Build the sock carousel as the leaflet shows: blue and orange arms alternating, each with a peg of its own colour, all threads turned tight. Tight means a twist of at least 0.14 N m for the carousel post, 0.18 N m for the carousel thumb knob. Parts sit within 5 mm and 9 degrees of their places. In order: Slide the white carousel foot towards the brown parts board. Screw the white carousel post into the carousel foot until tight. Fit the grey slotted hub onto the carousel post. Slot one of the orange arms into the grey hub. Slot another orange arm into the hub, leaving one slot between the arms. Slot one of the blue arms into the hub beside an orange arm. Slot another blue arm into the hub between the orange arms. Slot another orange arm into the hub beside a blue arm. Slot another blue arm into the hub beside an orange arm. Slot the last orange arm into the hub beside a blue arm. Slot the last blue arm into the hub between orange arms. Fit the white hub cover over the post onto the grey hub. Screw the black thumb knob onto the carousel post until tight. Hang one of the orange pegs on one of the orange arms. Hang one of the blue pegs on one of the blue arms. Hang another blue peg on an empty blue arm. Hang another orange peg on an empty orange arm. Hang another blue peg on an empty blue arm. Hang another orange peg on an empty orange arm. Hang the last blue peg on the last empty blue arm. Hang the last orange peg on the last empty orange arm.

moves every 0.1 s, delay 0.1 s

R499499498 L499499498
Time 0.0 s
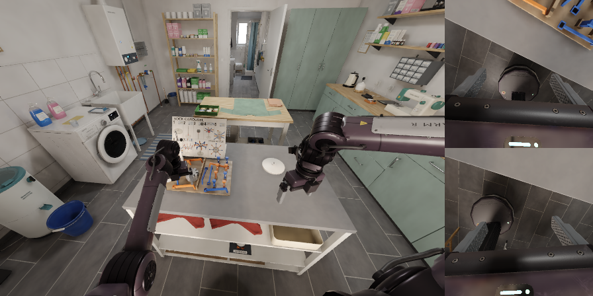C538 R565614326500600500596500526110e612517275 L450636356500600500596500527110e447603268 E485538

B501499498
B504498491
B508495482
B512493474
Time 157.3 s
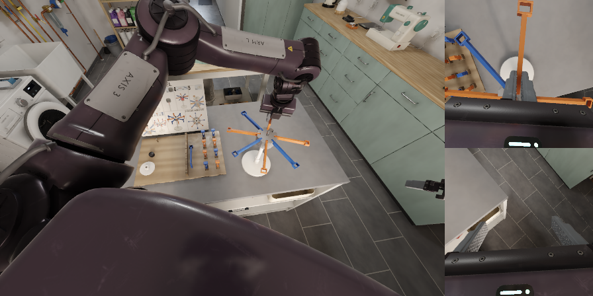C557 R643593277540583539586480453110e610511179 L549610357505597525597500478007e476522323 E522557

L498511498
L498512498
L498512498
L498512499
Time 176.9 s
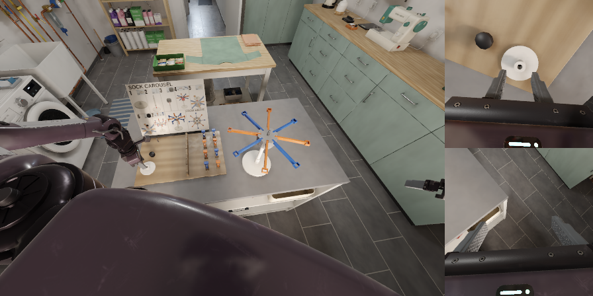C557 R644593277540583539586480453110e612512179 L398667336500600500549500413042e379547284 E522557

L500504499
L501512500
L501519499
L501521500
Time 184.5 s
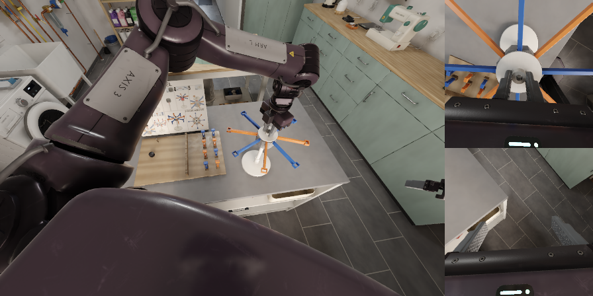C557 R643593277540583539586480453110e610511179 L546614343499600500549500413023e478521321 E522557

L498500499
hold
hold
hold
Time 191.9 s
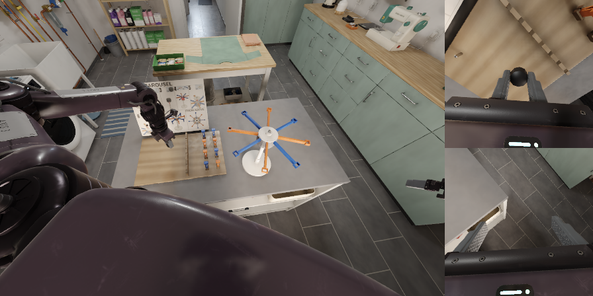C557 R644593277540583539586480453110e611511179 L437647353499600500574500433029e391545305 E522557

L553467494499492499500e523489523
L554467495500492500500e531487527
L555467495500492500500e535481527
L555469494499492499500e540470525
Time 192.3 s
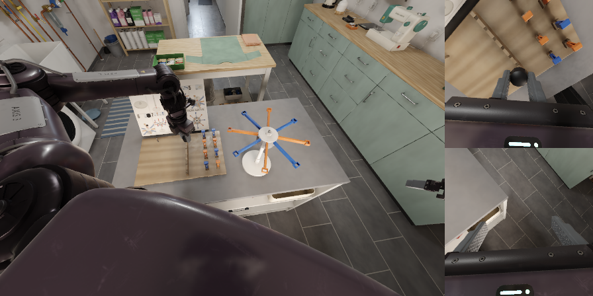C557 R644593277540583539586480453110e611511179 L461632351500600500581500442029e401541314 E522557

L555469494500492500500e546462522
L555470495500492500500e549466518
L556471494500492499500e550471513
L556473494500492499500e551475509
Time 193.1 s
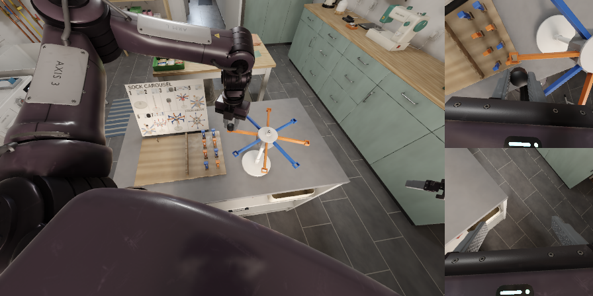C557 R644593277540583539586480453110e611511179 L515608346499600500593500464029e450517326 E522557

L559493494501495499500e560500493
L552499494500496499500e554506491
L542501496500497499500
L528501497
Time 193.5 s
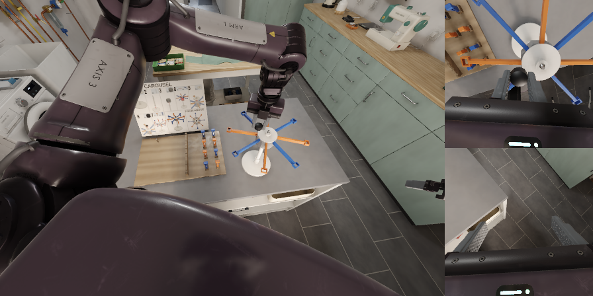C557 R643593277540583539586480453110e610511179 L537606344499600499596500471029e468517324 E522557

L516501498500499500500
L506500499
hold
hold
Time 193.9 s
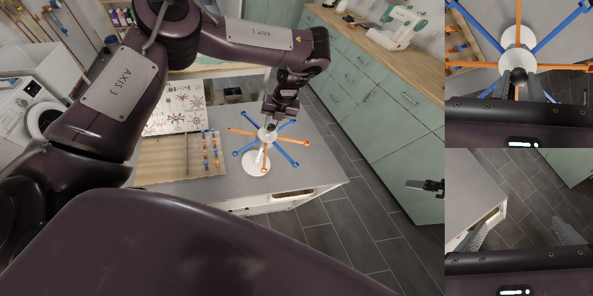C557 R643593277540583539586480453110e610511179 L547606343499600499596500473029e477519321 E522557

hold
hold
L496500500
hold
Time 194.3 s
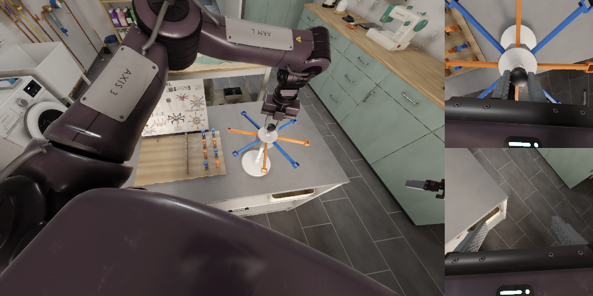C557 R643593277540583539586480453110e610511179 L547606343500600499596500473029e478519321 E522557

hold
hold
L498503499
L498507498
L498508499
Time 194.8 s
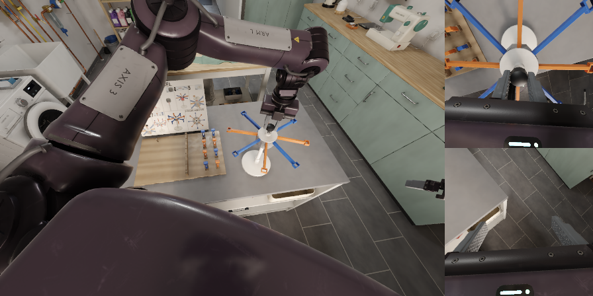C557 R643593277540583539586480453110e610511179 L546607344500600499596500473029e477519321 E522557

L498506499
L498503499
hold
hold
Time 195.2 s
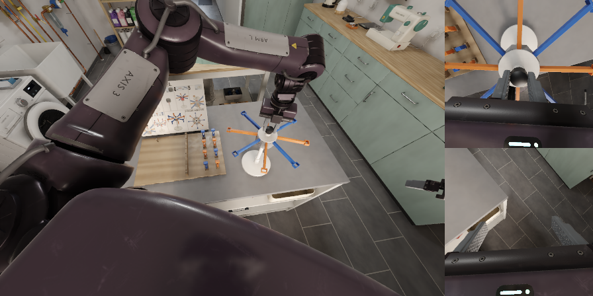C557 R643593277540583539586480453110e610511179 L546610344500600499596500473029e477521322 E522557

L498501499
L498503499501504499500
L498502499501523499500
L498501499500544500500e507491494
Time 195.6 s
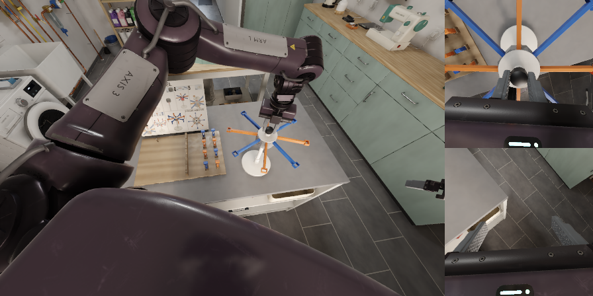C557 R643593277540583539586480453110e610511179 L546610344500600500594500466029e477521322 E522557

L499501499500553500500
L499501499500554500500e508487491
L499501499500554500500
L498501499500554500500
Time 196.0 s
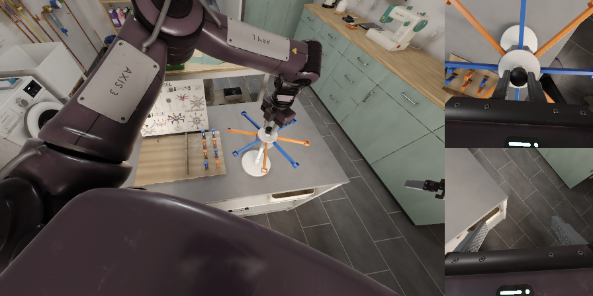C557 R643593277540583539586480453110e610511179 L546611344500600500533500406029e479514319 E522557

L498501499500554500500
L498501499500554500500e506495494
L498501498500554500500e505499497
L498501498500554500500e503501499
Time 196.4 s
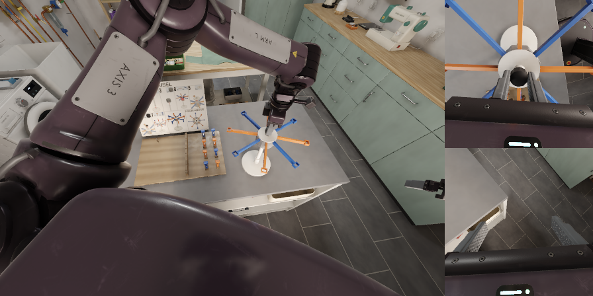C557 R643593277540583539586480453110e610511179 L546611344500600500462500407029e480511316 E522557

L498501499500554500500e503504501
L498501499500554500500e503503500
L498501499500554500500e504502499
L498501498500554500500e504503500
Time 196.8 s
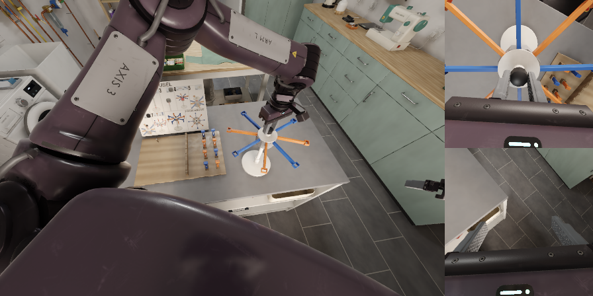C557 R643593277540583539586480453110e610511179 L546611344500600500406500465029e480511316 E522557

L498501499500554500500e504503500
L498501499500554500500e504502499
L498501498500554500500e504502499
L498501499500554500500e503503500
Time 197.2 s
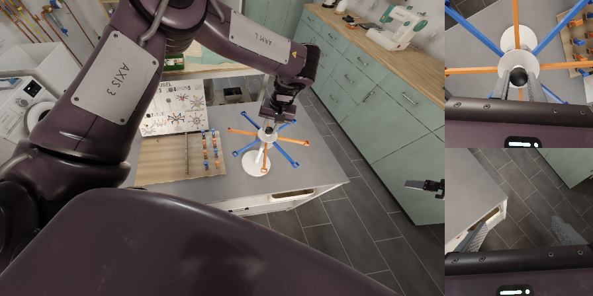C557 R643593277540583539586480453110e610511179 L546611344500600500416500554029e480511316 E522557

L498501499500554500500e503503500
L498501499500554500500e503503500
L498501499500554500500e503503500
L498501499500554500500e503503500
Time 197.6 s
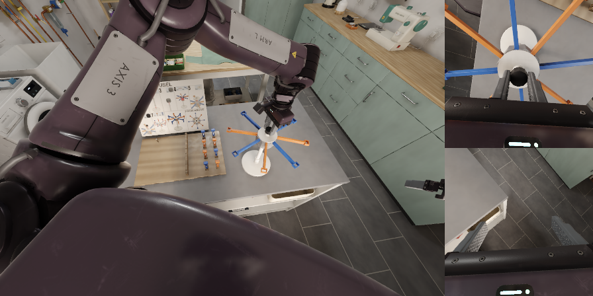C557 R643593277540583539586480453110e610511179 L546611344500600500483500598029e480511316 E522557

L498501499500554500500e504502499
L498501499500554500500e503503500
L498501499500554500500e504503500
L498501499500554500500e504501498
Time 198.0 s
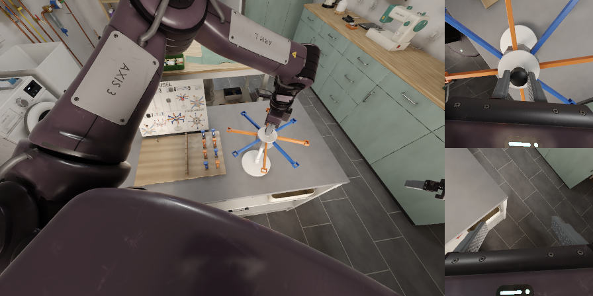C557 R643593277540583539586480453110e610511179 L546611344500600500552500585029e480511316 E522557

L498501499500554500500
L498501499500550500500
L498501499500531500500
L498501499500511500500
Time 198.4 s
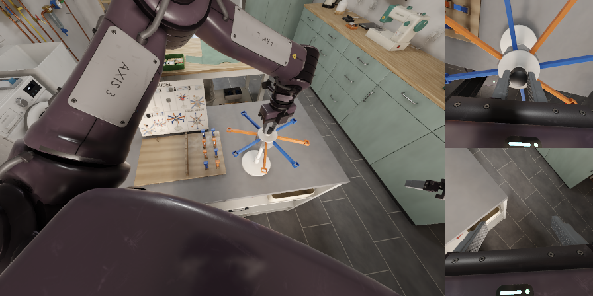C557 R643593277540583539586480453110e610511179 L546611344500600500596500527029e481508314 E522557

hold
hold
L499501499500500500510
L499501499500500500509
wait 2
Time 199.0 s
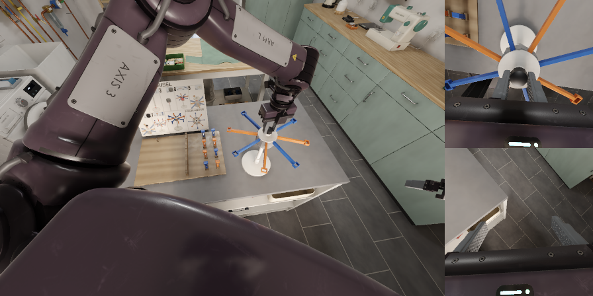C557 R643593277540583539586480453110e610511179 L546611344500600500598500522029e481507313 E522557

hold
L498499499
L498499499500487500500
L498499499500466500500
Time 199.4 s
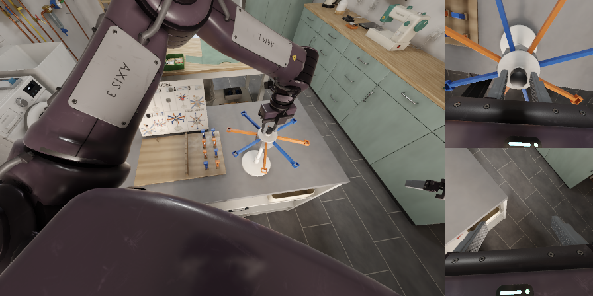C557 R643593277540583539586480453110e610511179 L546611344500600500598500522038e481507313 E522557

L498499499500453500500
L498499499501449500500
L498500499501448500500
L499500499500448500500
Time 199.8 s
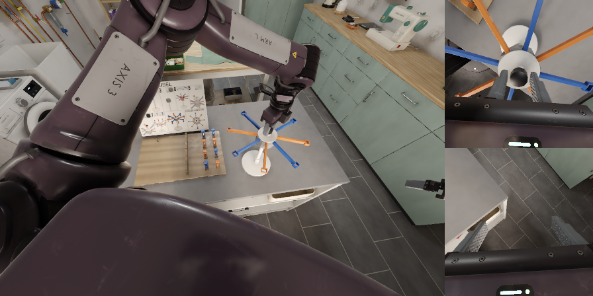C557 R643593277540583539586480453110e610511179 L546611344500600500566500576038e480512317 E522557

L499499499500448500500
L498499499500448500500
L498499499500448499500
L498500499500448500500
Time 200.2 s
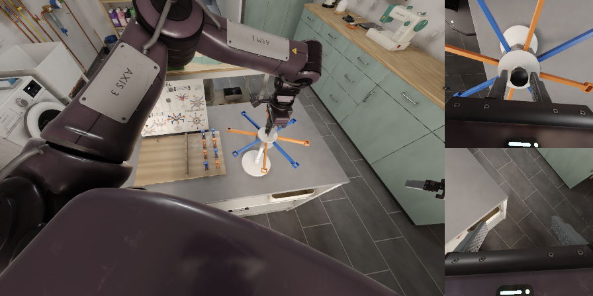C557 R643593277540583539586480453110e610511179 L546611344500600500491500600038e478518320 E522557

L497500500500448500500e503508502
L498499499501448500500e504499498
L499499498501448500500e504500498
L499499498500448500500e504502499
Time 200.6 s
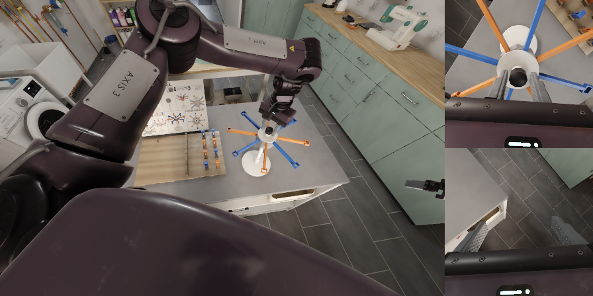C557 R643593277540583539586480453110e610511179 L546611344500600500422500563038e477521322 E522557

L498499500500448500500e504499498
L498499500500448500500
L498500499500448500500e502504500
L498500499500448500500e503499498
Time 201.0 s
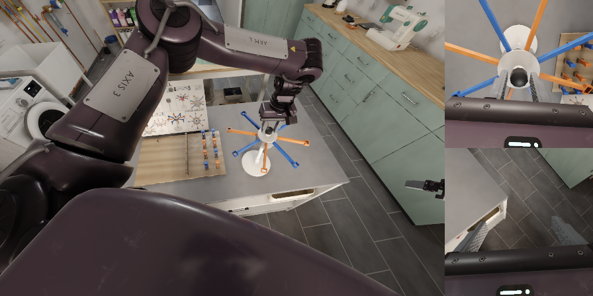C557 R643593277540583539586480453110e610511179 L546611344500600500401500488038e477522322 E522557

L498499499500449500500e504500498
L499499499500448500500e503502499
L498499499500448500500e503501499
L498499499500448500500e503501499
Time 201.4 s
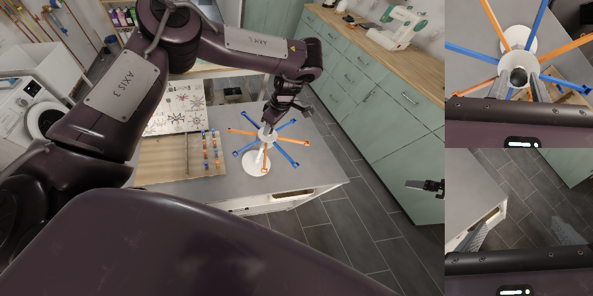C557 R643593277540583539586480453110e610511179 L546611344500600500448500415038e477521322 E522557

L498500499500460500500
L498500499500481500500
hold
hold
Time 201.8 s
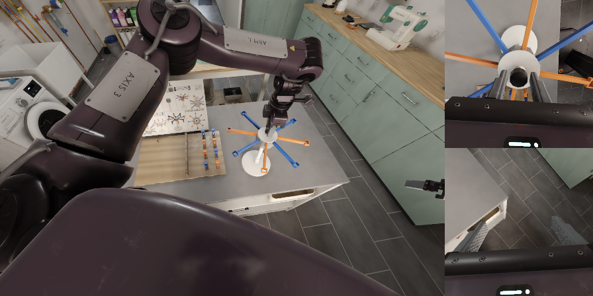C557 R643593277540583539586480453110e610511179 L546611344500600500491500400038e477522322 E522557

L498499499500500500483
hold
hold
hold
hold
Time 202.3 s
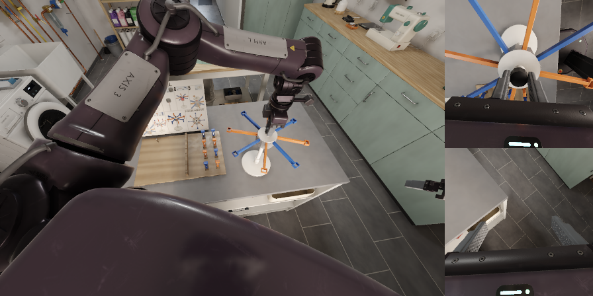C557 R643593277540583539586480453110e610511179 L546611344500600500492500400029e477522322 E522557

hold
L499499499500512500500
L499499499500533500500
L498499499500546499500
L498499498500550499500e505487493
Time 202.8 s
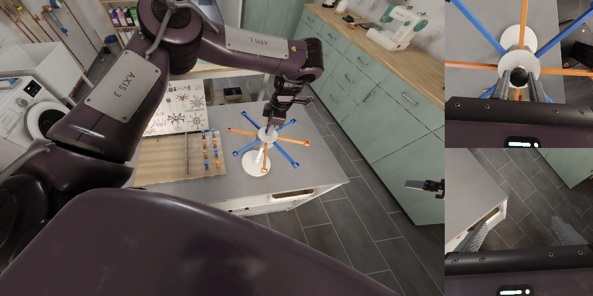C557 R643593277540583539586480453110e610511179 L546611344500600500460500408029e477520321 E522557

L499499499500551500500
L499499499500551500500
L498499499500551499500
L498499499500551499500
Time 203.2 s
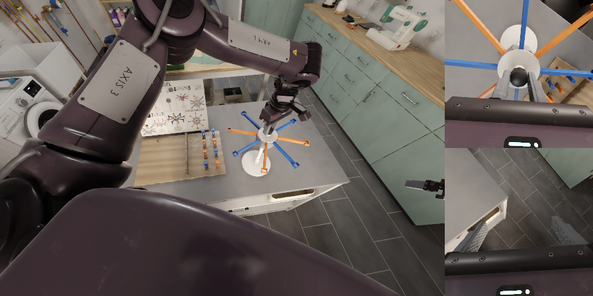C557 R643593277540583539586480453110e610511179 L546611344500600500411500454029e479515319 E522557

L498499498500551500500
L498499498500551500500e505498497
L498499499500550500500e503503500
L498499499500550500500e503502499
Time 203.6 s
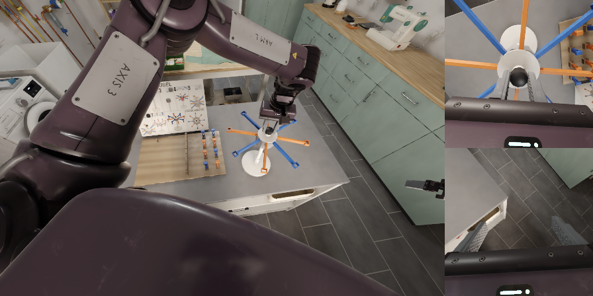C557 R643593277540583539586480453110e610511179 L546611344500600500405500531029e480511316 E522557

L498499499500551500500e504502499
L498499499500551500500e503502500
L498499499500551500500e504501499
L498499499500551500500e503502499
